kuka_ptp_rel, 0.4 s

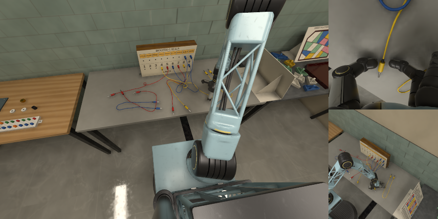R joints 15 35 -15 119 10 25 0, 561 -277 4, 0 -8 -100, 81 -59 5, 26, tips 0 -25 157, 30 124 157, 0 24 161, -30 124 157. Torso joints 494. Base. Camera 8 193 781, 52 -8 -85, -14 -99 0

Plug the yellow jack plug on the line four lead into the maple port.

PTP_REL {A1 0.04, A2 0.20, A3 0.08, A4 -0.01, A5 0.06, A6 -0.18, A7 -0.01}
GRIP(15.3)
SET_thumb({thumb_x 0.0, thumb_y 4.3, thumb_z -0.7})
SET_middle({middle_x 0.0, middle_y -8.2, middle_z -0.5})
